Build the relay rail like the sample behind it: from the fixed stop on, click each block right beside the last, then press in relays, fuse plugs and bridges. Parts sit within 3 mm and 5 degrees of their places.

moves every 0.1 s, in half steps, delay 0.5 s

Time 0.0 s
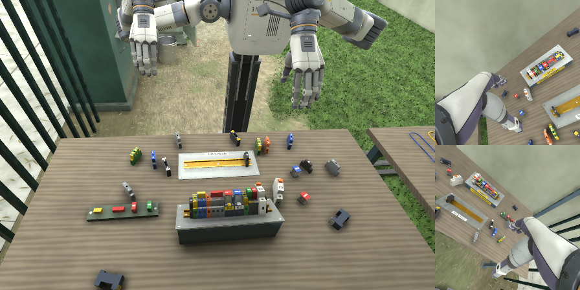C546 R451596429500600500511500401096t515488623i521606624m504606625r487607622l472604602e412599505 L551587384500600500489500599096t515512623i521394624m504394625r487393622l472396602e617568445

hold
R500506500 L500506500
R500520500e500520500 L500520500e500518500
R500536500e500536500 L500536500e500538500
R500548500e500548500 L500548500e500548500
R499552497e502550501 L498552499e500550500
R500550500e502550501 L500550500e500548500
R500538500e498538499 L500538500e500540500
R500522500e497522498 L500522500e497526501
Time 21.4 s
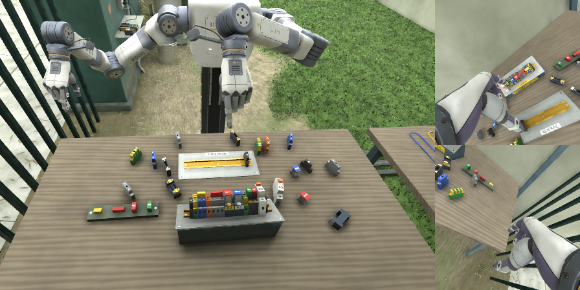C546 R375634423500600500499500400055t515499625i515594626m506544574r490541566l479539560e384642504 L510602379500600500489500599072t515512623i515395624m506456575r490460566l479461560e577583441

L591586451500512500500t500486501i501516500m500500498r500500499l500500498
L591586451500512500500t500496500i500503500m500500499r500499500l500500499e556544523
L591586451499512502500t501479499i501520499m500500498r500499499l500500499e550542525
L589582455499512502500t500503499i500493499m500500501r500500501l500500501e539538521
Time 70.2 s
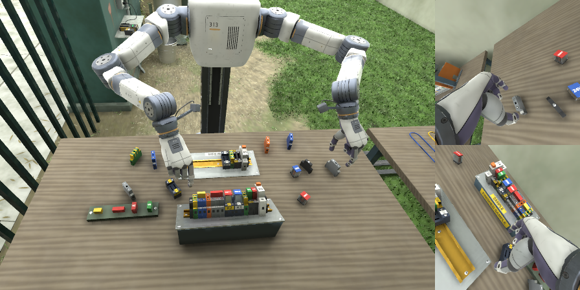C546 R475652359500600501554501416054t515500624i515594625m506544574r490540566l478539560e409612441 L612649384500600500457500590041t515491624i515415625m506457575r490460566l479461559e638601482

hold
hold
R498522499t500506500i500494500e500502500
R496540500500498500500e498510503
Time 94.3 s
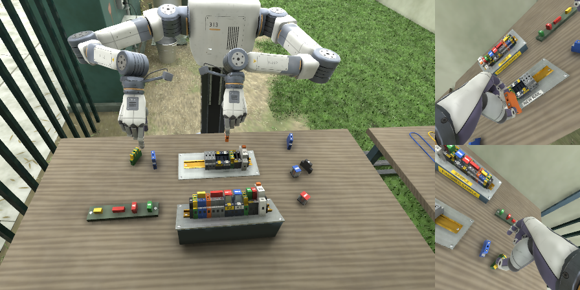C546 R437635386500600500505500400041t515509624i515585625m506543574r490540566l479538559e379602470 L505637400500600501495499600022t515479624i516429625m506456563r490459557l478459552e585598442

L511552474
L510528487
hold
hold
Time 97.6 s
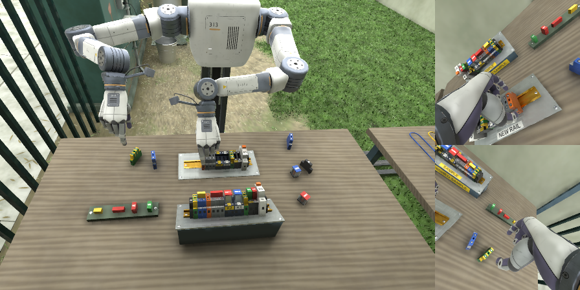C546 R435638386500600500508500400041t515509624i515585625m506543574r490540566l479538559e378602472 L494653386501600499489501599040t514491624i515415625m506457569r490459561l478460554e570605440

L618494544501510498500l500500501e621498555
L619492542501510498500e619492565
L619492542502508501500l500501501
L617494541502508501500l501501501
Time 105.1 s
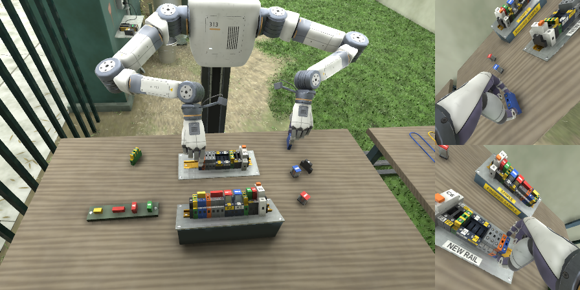C546 R490659385501600500514500401035t514513624i515581625m506544574r490541564l478540558e410618443 L579660416500600500513500599023t515480624i515429625m506457573r490460565l479461559e644603496

R380468499500506500500 L372468469501490498500
R381470502500506500500e428468564 L373470467500490500500m500500497r499500497l500499498
R381468502500506500500e433464567 L375470468500490500500
R381466502500506500500e443466566 L375470468500490500500
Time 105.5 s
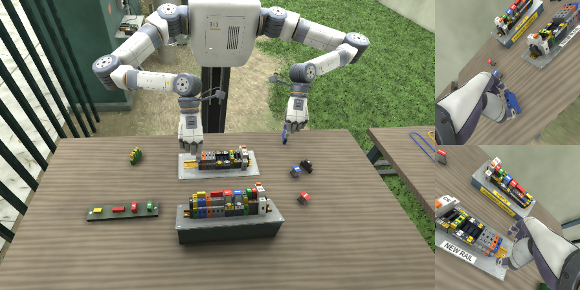C546 R480648385500600500512500401040t515509625i515585625m506544574r490540566l479539559e402613446 L564651416500600499511501599022t515480624i515430625m507457569r491460561l479461555e638603484

R383470501502506501500e450474566 L372470469500492500500m500499498r500499499l500499499
R388472501500506500500e455472564 L372470469500492500500
R398474500 L372472469499490502500
R423478501500504500500 L372472469499490502500m500499499r500499499l500499499e366482456
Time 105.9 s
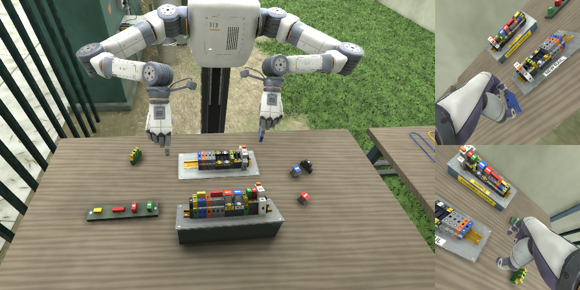C546 R455642385501600500508500400040t515509625i515585625m506544574r490540566l479539559e387607460 L537644409500600500504500600022t515480624i515430625m507457565r490460558l479460553e618602459

R451486501 L376474467498492499500e368476469
R477496500 L388494458498492499500e377480481
Re499498502 L407522450499492502500r500498499e394480491
R501500498 L447552444499494502500e434500498
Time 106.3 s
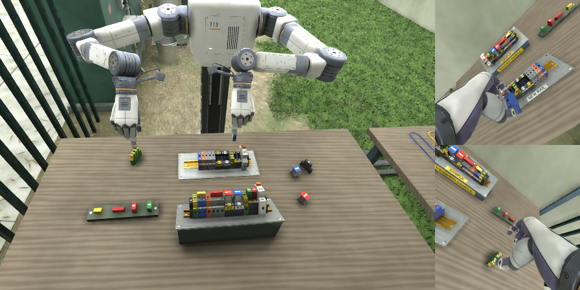C546 R434636386501600500504500400040t515509625i515585625m506544574r490540566l479539559e377601473 L514639404500600500498500600022t515480624i515430625m507456564r490459557l478459552e592599444

Re501504498 L488572445e471524502
L510570455
L514552469e505540503
L508530486
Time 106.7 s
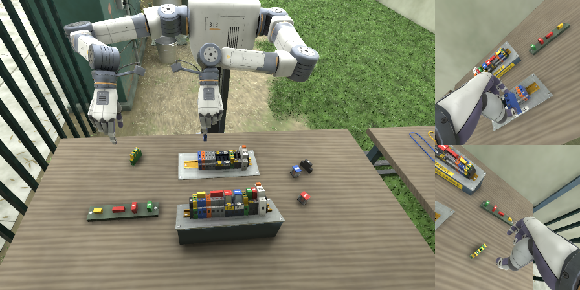C546 R425634386501600500503500400040t515509625i515585625m506544574r490540566l479539559e375599476 L487637394500600500490500600022t515480624i515430625m507455563r490458556l478458551e566594439

hold
hold
hold
R500500500 L501500498
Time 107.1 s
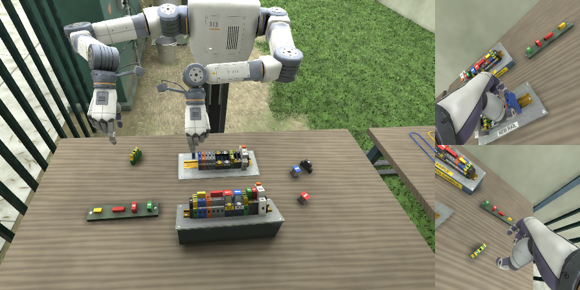C546 R425634386501600500503500400040t515509625i515585625m506544574r490540566l479539559e375600476 L485648386500600500489500599022t515480624i515430625m507455563r490457556l478458551e561600439

L501500498
hold
hold
L502512501
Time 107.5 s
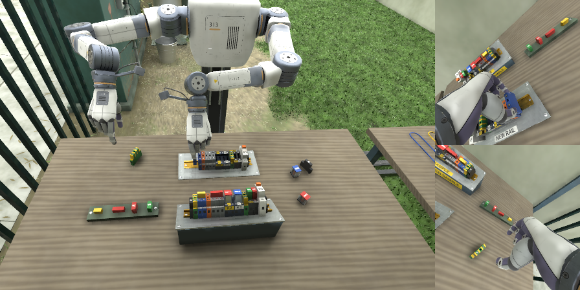C546 R425634386501600500503500400040t515509625i515585625m506544574r490540566l479539559e375600476 L486651385500600500489500599022t515480624i515430625m507455563r490457556l478458551e562601440

L506526501
L506532501
L506530501
L504528500
L503526499
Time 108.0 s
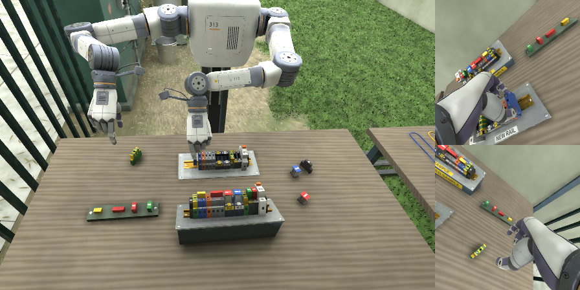C546 R425634386501600500503500400040t515509625i515585625m506544574r490540566l479539559e375600476 L486651384500600500489500599022t515480624i515430625m507455563r490457556l478458551e562602440

L500530500
L500538500
L503540499
L503538499504500498500
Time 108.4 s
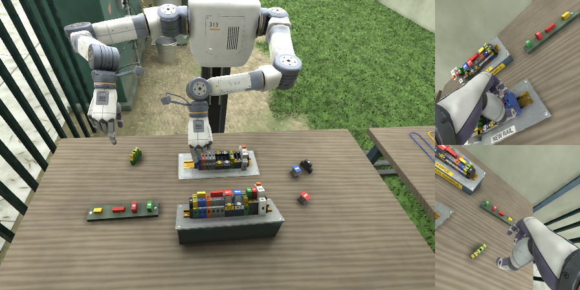C546 R425634386501600500503500400040t515509625i515585625m506544574r490540566l479539559e375600476 L487657385500600500489500599022t515480624i515430625m507455563r490457556l478458551e563605440

hold
hold
L503522499t501490498i502510498
L503508499t500497500i500503500
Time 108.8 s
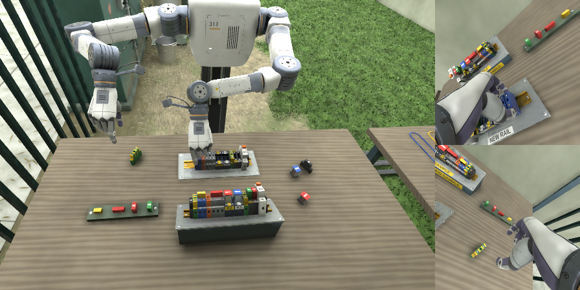C546 R425633387500600500503500400040t515509625i515585625m506544574r490540566l479539559e375600476 L487659385499600499489501599022t515479624i514430625m507455563r490457556l478458551e563607440

L501502498t500501500i500499500
L500500500t500503500i500497500e503490499
Lt500504500i500494500
R502502501500502500500 L500492500t500508500i500489500m500501505r500502504l500502504
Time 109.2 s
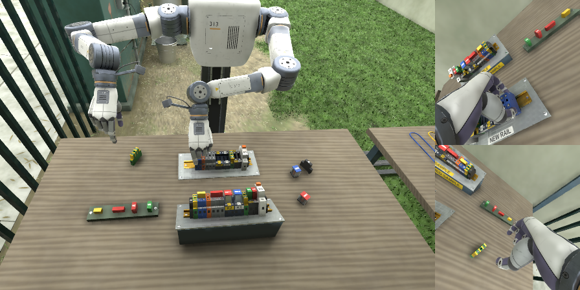C546 R425633386500600500503500400040t515509625i515585625m506544574r490540566l479539559e375600476 L487659385500600499489501599022t515479624i515429625m507455563r490457556l478458551e562607440

R510520503500512500500 L500468500t500505500i500492500m500501506l500501503
R519542507500524500500 L503440499m500500506r500502507l501502506
R529558510500534500500 L521418500500498500500m500500506r500500504
R532562512500540500500 L544414500500494500500m500501505r500500504l500500503
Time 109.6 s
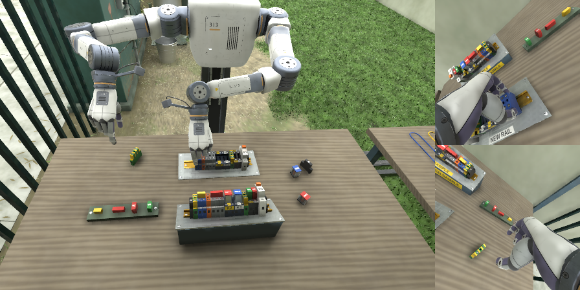C546 R425634386501600500503500400040t515509625i515585625m506544574r490540566l479539559e375600476 L487659385500600500489500599027t515483624i515427625m507455563r490457556l478458551e563605440

R527554509502534501500 L581442501500490500500m500501504l500500502e571466502
R519536507499522502500 L611478500502486501500r500500502l500500502e594486509
R510518503499512502500 L626504499502484501500e602500516
L627512500500484500500r500501502
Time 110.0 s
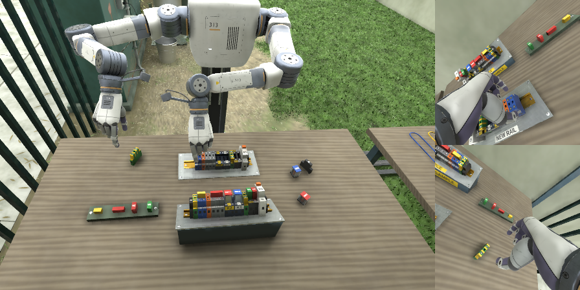C546 R428641387501600500488500401040t515509625i515585625m506544574r490540566l479539559e377603474 L489648385500600500489500599036t515488624i515419625m507456570r490459562l479461557e564600439

L626516502500484500500
L627516500501484498500
L630516500501482498500e591502539
L627514500500482500500
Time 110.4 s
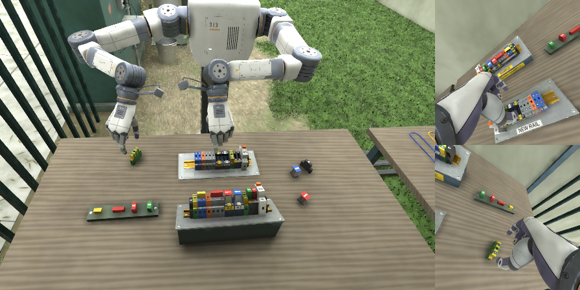C546 R433649388500600499470499405040t515509625i515585625m506544574r490540566l479539559e379606470 L509641385500600500480500598035t515488624i515419625m507457574r490459565l478461559e582596441

L627514500500484500500
L626514499500484500500
L627514500500484500500e569500552
L627514500500484500500
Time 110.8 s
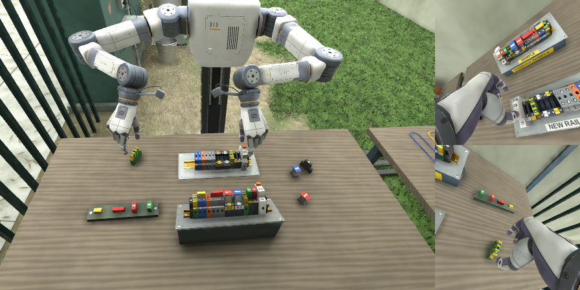C546 R432649388500600500469500405040t515509625i515585625m506544574r490540566l479539559e379606470 L536644385500600500468500595035t515488624i515419625m507457574r490460566l478461559e602599448

L622514502500484500500
L610514502501484498500
L583510500501488498500
L554506499500494500500e521496524
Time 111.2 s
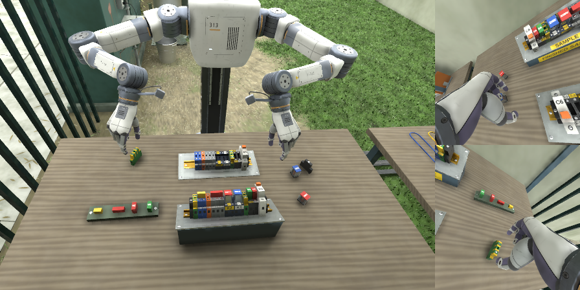C546 R432649388500600500470500405040t515509625i515585625m506544574r490540566l479539559e379607470 L566647385500600500456500590035t515488624i515419625m507457574r490460566l478461559e619600459

L526504499
L509500501498498499500
hold
hold
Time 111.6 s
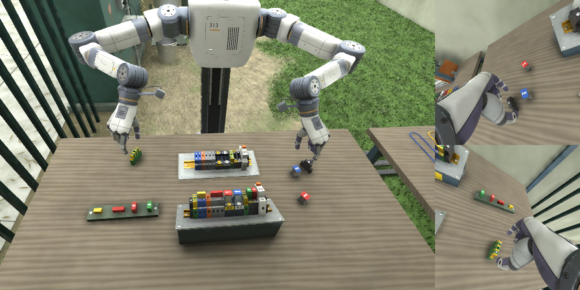C546 R433649389500600500470500405040t515509625i515585625m506544574r490540566l479539559e379607470 L587650385500600500447500585035t515488624i515419625m507457574r490460566l478461559e629601469

hold
R500520500t500504500i500494500
R499538502
R499546502t500504500
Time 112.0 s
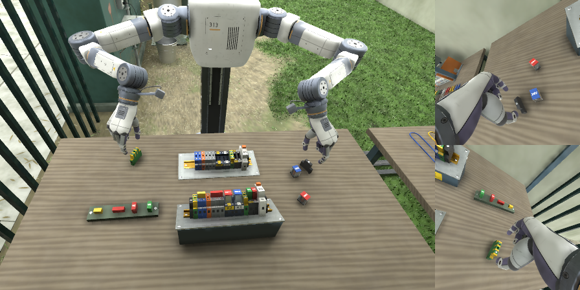C546 R432649389500600500470500405040t515509625i515585625m506544574r490540566l479539559e379606470 L589650385500600499446501584035t515488624i515419625m507457574r490460566l478461559e630600471

R498542499t500503500i500495500
R500532500t500503500i500495500
R500520500t500503500i500495500
R500510500t500504500i500495500
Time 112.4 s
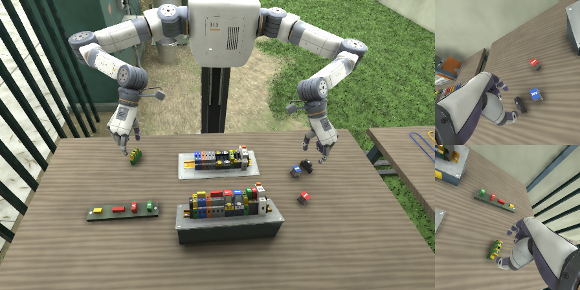C546 R432654389500600500470500405035t515512625i515580625m506544574r490540566l479539559e379608471 L589650385500600499446501584035t515488624i515419625m507457574r490460566l478461559e630600471

Rt500504500i500496500
Rt500504500i500496500
Rt500505500i500496500
Rt500505500i500495500
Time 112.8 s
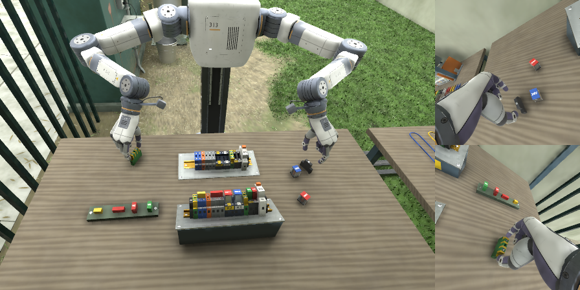C546 R432660389500600500470500405029t515515625i515575625m506544574r490540566l479539559e380610471 L589650385500600499446501584035t515488624i515419625m507457574r490460566l478461559e630600471

Rt500504499i500497499
R500496500t501509498i501491498m500500498r500500498l500500498
R507476500t501514497i502486496m500500497r500500497
R520458498501496498500m500500497l501500497e505486487
R556462496501486498500t501514498i502485497m500500497r500500497e518494469
R590480493500478500500t501514497i501486497m500500497r500500497l501500498e534508450
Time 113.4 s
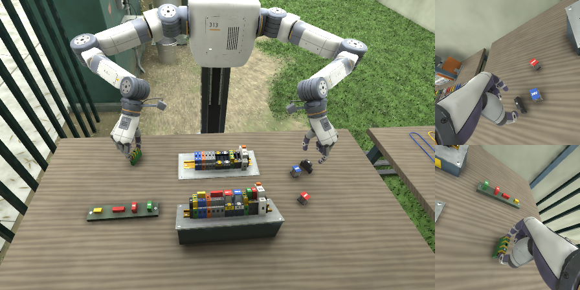C546 R432660389500600500470500405023t515519625i515571626m506544574r490540566l479539559e380610471 L589650385500600499446501584035t515488624i515419625m507457574r490460566l478461559e630600471

R613492490500474500500m500500497l500500498e548518438 L501502498
R614492488500474500500t501515497m500500497r500500497l500500498
R615492489500472500500
R614494491500472500500m500500497r500501497l500501498
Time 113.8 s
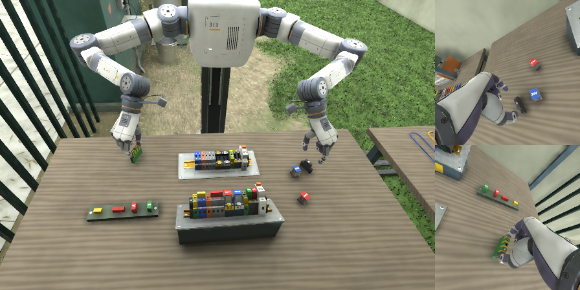C546 R435655388501600500471500404022t515520624i516570625m506544571r490540563l479540557e381608468 L589650385500600499446501584035t515488624i515419625m507457574r490460566l478461559e630600471

R607494491500474500500
R596494491500478500500m500500497r500501498l500501498e555504453
R571496493498482499500
R546498497498488499500m500501498r499501498l500501499
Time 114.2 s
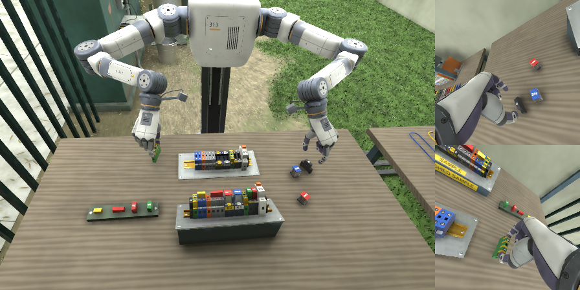C546 R458653386500600500490500401022t515520624i515570625m506544567r490540560l479540554e392612455 L589650385500600499446501584035t515488624i515419625m507457574r490460566l478461559e630600471

R522498499
hold
Rr500502499
L500500500
